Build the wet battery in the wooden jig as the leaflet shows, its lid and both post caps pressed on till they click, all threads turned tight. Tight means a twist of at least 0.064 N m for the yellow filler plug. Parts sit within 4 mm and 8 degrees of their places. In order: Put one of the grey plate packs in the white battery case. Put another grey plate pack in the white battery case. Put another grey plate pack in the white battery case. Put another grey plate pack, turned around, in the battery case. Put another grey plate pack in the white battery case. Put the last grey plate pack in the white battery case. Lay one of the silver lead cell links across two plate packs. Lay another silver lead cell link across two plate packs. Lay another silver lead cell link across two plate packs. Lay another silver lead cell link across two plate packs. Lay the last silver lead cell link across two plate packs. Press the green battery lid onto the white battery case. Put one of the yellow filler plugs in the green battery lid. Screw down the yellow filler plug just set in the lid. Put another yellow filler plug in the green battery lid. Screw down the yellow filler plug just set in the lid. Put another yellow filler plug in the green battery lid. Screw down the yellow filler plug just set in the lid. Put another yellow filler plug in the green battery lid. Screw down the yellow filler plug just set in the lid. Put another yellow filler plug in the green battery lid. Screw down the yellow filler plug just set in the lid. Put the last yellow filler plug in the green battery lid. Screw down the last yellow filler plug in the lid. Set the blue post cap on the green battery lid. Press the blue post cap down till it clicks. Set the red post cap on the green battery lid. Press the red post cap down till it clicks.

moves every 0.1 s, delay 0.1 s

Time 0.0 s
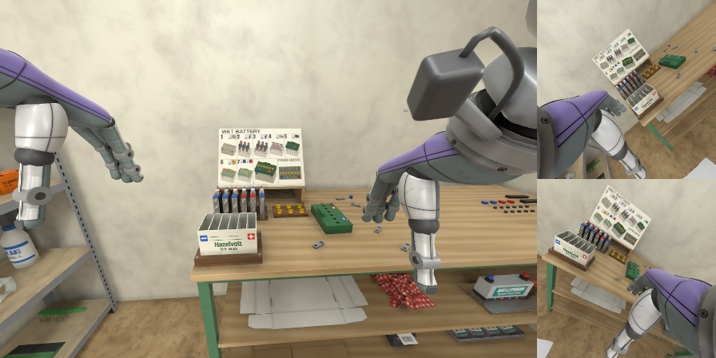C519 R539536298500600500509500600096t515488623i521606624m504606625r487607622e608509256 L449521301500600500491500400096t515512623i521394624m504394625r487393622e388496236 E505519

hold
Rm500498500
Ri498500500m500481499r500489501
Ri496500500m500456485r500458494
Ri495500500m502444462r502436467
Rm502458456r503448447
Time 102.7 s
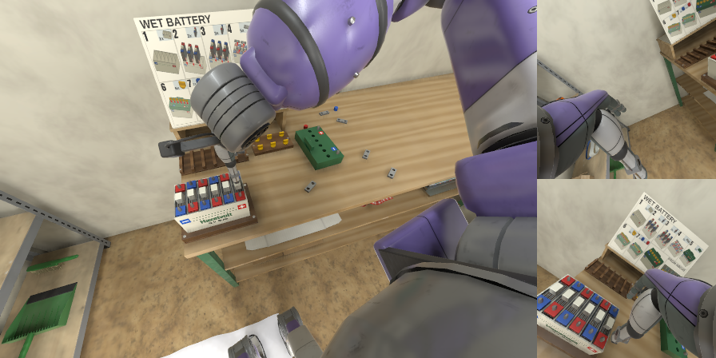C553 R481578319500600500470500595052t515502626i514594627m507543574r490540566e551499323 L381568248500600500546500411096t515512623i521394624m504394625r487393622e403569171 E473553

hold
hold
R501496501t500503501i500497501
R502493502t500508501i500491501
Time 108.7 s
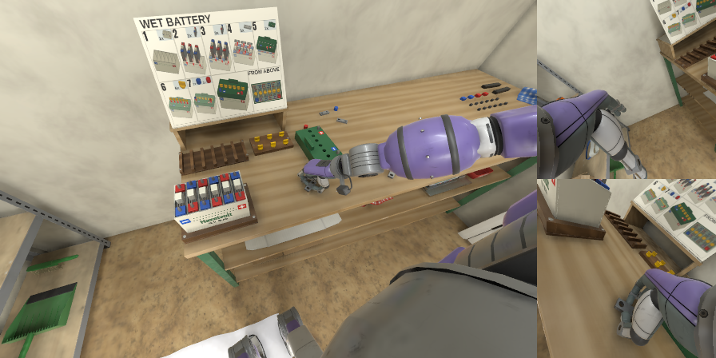C553 R537629338500600500426500567006t518532606i518561608m506544563r490543556e608534298 L381568248500600500546500411096t515512623i521394624m504394625r487393622e403569171 E473553

R476469495500504500500
R467467493500506500500
R460468491500507500500
R456470490500507500500
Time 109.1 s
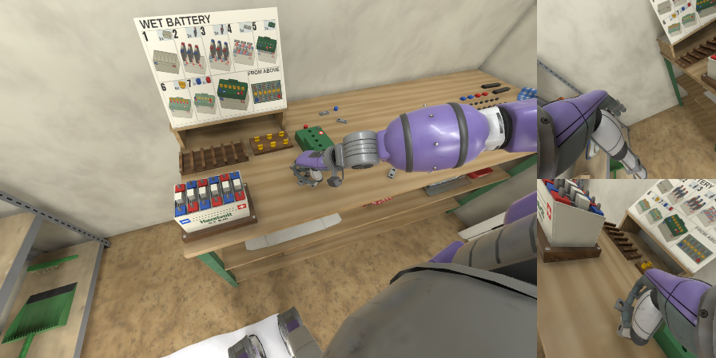C553 R527617337500600500430500571006t518532606i519561608m506545563r490543555e607533299 L381568248500600500546500411096t515512623i521394624m504394625r487393622e403569171 E473553

R455472490500507500500
R455472490500508500500
R455473490500508500500
R453474490500508500500
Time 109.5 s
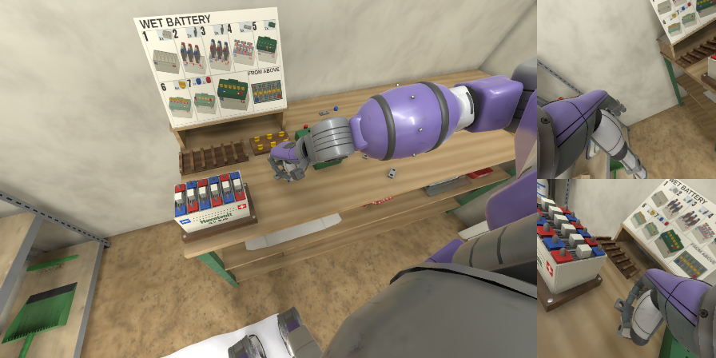C553 R508605332500600500438500578006t518532606i519561608m506545563r490543555e596532311 L381568248500600500546500411096t515512623i521394624m504394625r487393622e403569171 E473553

R453477490500508500500
R452479489500508500500e442492527
R451483489500508500500e437491523
R449487489500509500500e435494518
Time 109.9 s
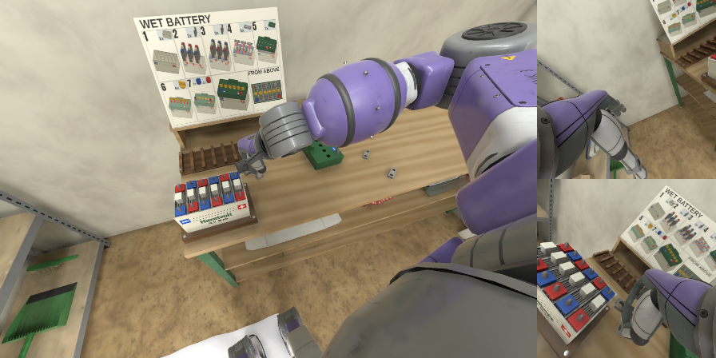C553 R488595328500600500448500585006t518532606i519561608m506545563r490543555e573530324 L381568248500600500546500411096t515512623i521394624m504394625r487393622e403569171 E473553

R448492488500509500500e432499511
R448494488501509500500e435500505
R450499488500508500500e438503499
R452503488500508500500e442506494
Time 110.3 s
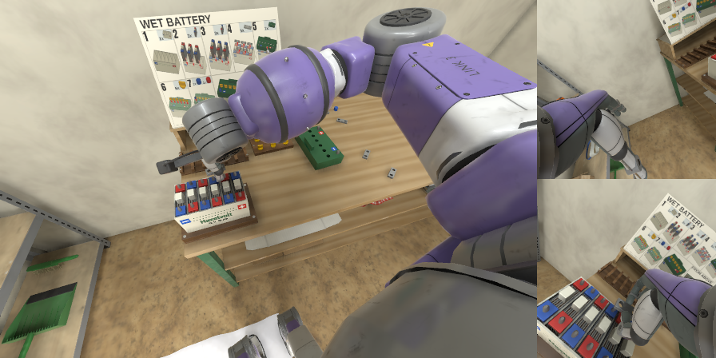C553 R466590323500600500460500592006t518532606i519561608m506545563r490543555e545528329 L381568248500600500546500411096t515512623i521394624m504394625r487393622e403569171 E473553

R461506491500507500500e454508492
R472510494500505501500e468508492
R484512496
R494508499
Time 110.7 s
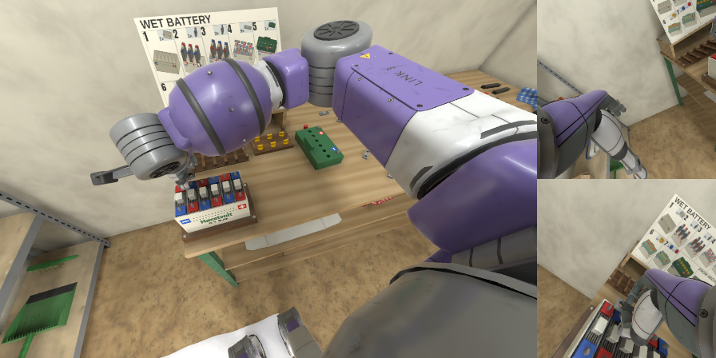C553 R449593319500600499470501595006t518532606i519561608m506545563r490543555e525531327 L381569248500600500546500411096t515512623i521394624m504394625r487393622e403569171 E473553

R499505500500500500500
hold
hold
R500500500
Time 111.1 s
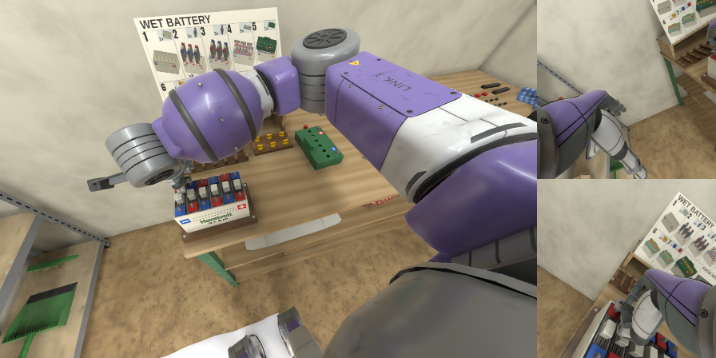C553 R447596319500600500470500596006t518532606i519561608m506545563r490543555e523533326 L381569248500600500546500411096t515512623i521394624m504394625r487393622e403569171 E473553

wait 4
R501502500500498500500
R501504500500497500500
R501505500500497500500
R501505500
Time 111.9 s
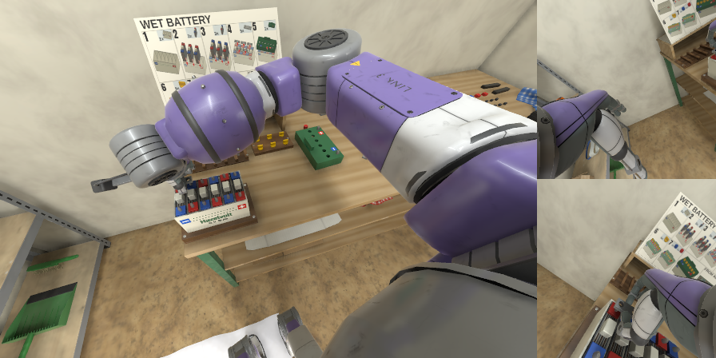C553 R447597319500600500468500595006t518532606i519561608m506545563r490543555e523533326 L381569248500600500546500411096t515512623i521394624m504394625r487393622e403569171 E473553

hold
R500501500
hold
Rt501502499i501494497
Ri500495497
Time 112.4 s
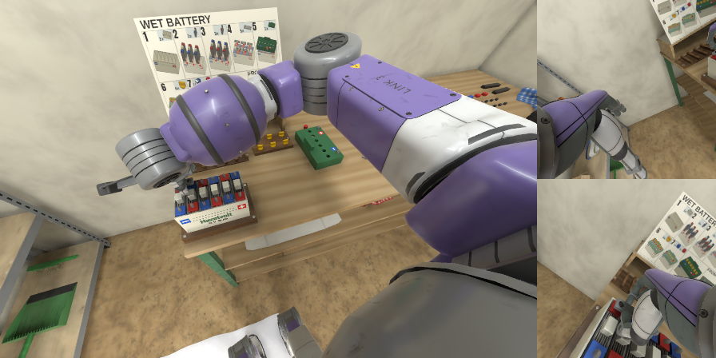C553 R448598319500600500467500594006t518532606i519561608m506545563r490543555e524534326 L381569248500600500546500411096t515512623i521394624m504394625r487393622e403569171 E473553

Rt500501500i500498499
Rt499500500i500501500
Rt499499500
Rt499498499i500502500
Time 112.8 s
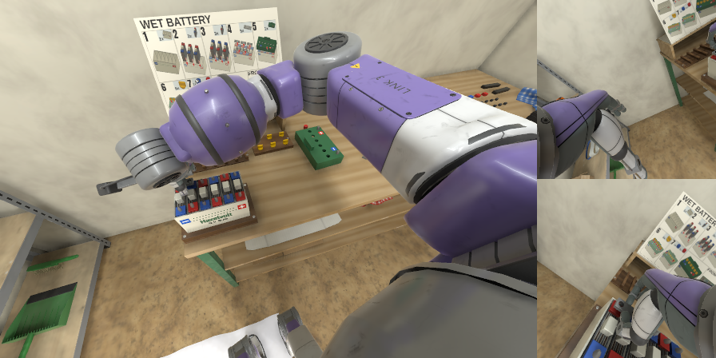C553 R448598319500600500467500594007t518531607i518561608m506545563r490543555e524534326 L381569248500600500546500411096t515512623i521394624m504394625r487393622e403569171 E473553

Rt500497500i500502500
Rt499494500i499506500m500499503r500499503
Rt500496500m500499507r500497506
Rm500499509r500498508
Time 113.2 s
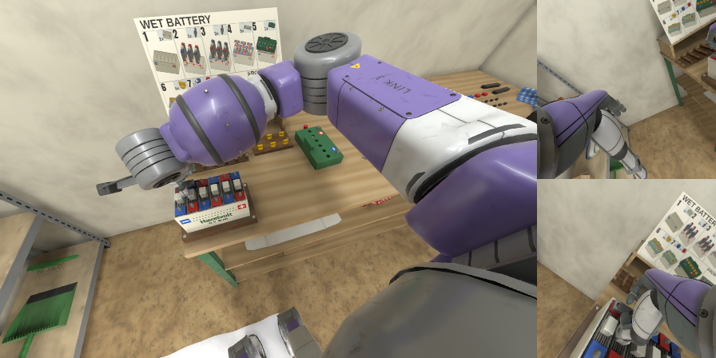C553 R448598319500600500467500594012t518528607i518564608m506544563r490543556e524534326 L381569248500600500546500411096t515512623i521394624m504394625r487393622e403569171 E473553

Rr500498506
Rm500500505r500500505
Re503515500
Re506533498
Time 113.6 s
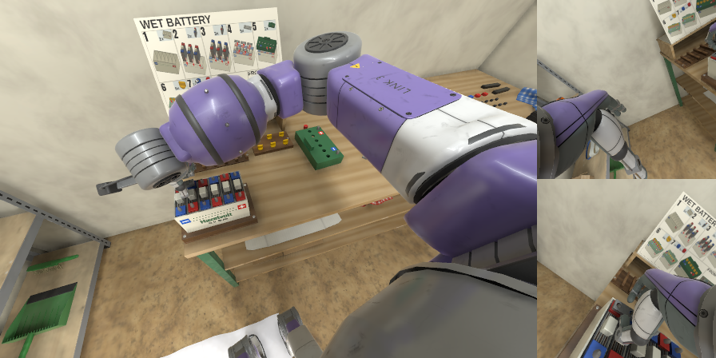C553 R448598319500600500467500594015t518526606i517568608m506543572r490540564e524534326 L381569248500600500546500411096t515512623i521394624m504394625r487393622e403569171 E473553

Re508544495
Re506544491
Re504543487
Re502543484
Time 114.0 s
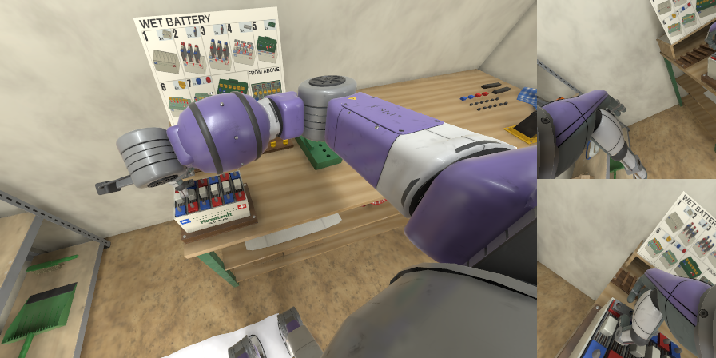C553 R448597319500600499467501594015t518526606i517568608m506543574r490541566e527550324 L381568248500600500546500411096t515512623i521394624m504394625r487393622e403569171 E473553

Re500540482
Re499540479
Re497538476
Re495535474
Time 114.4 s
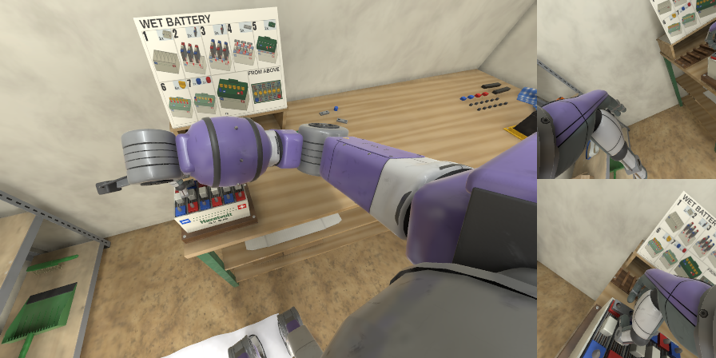C553 R448597319500600499467501594015t518526606i517568608m506543574r490541566e527567316 L381568248500600500546500411096t515512623i521394624m504394625r487393622e403569171 E473553

Re493533471
Re492531469
Re490528467
R500498500e491520474
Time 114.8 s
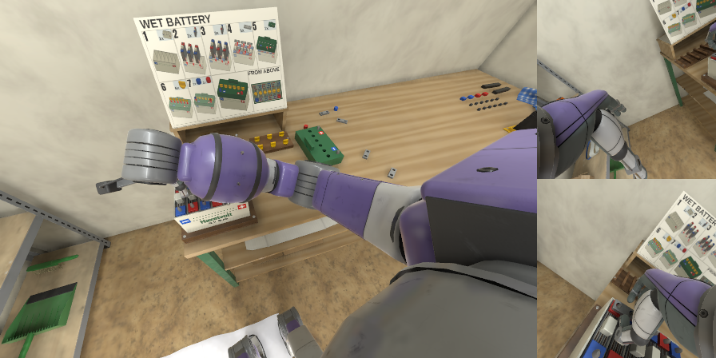C553 R448598319500600499467501594015t518526606i517568608m506543574r490541566e524581305 L381568248500600500546500411096t515512623i521394624m504394625r487393622e403569171 E473553

R501494500e494508488
R505490501501499500500e501498503
R512486503501498500500e509491514
R518485505500498500500e516489520
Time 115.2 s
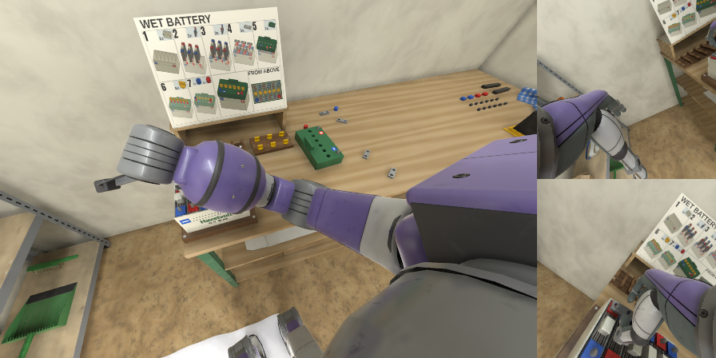C553 R449595319500600500466500594015t518526606i517568608m506543574r490541566e522586299 L381568248500600500546500411096t515512623i521394624m504394625r487393622e403569171 E473553

R522488506500498500500e522489520
R526494507500497500500e528493516
R529499509500497500500e532498509
R536504510499496499500e539503504
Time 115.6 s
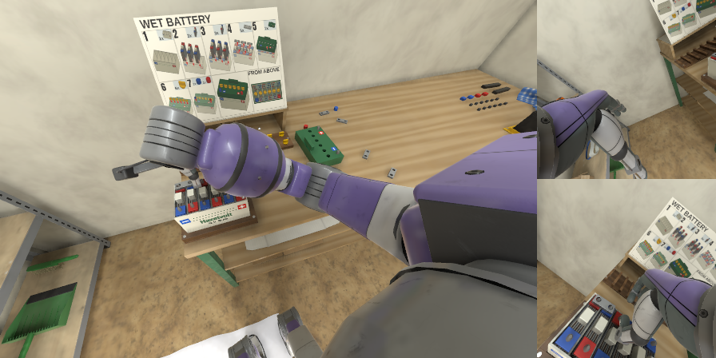C553 R458590322500600501463499593015t518526606i517568608m506543574r490541566e531582306 L381568248500600500546500411096t515512623i521394624m504394625r487393622e403569171 E473553

R544505512499495500500e549503501
R550508514500494500500e559501498
R552509515500494500500e564497494
R553510515500495500500e567491490
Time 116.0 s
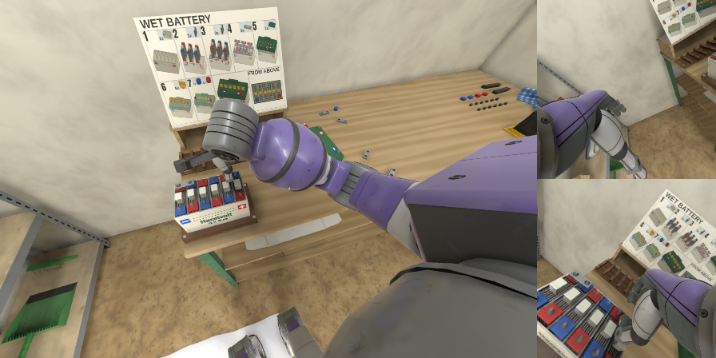C553 R476592327500600500456500590015t518526606i517568608m506543574r490541566e552583307 L381568248500600500546500411096t515512623i521394624m504394625r487393622e403569171 E473553

R553511514500495500500
R554511515500494499500
R554511515499494499500e564477476
R554511515500494500500e561470473
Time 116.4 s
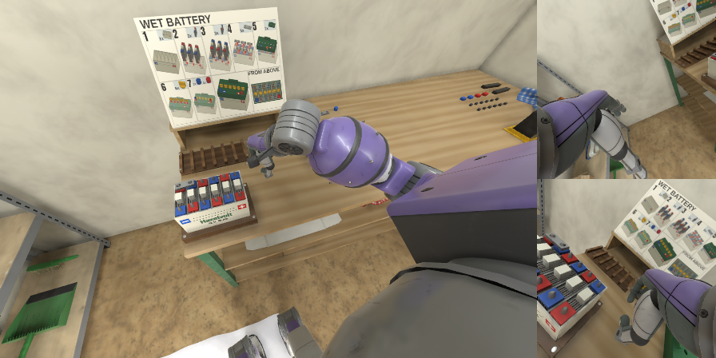C553 R499597333500600500449500586015t518526606i517568608m506543574r490541566e581577301 L381568248500600500546500411096t515512623i521394624m504394625r487393622e403569171 E473553

R553511515500495500500e558458475
R550510514500495500500
R543508512500496500500
R538508511500496500500e527458485
